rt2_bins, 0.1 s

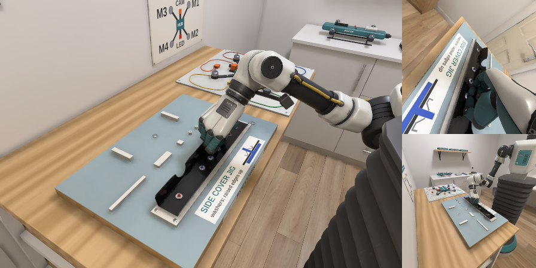R 422 -217 34, 19 -8 -98, 41 91 1, 0, tips 17 38 103, 19 54 103, 7 44 66, -10 40 59, -21 40 54. Base. Camera 364 277 459, 15 -78 -61, -97 -22 4

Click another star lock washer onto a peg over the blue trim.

0 128 128 133 128 128 128 255 127 126 127 128 129 126 128 128 130 128 128 128 128 128 128 128 128 128
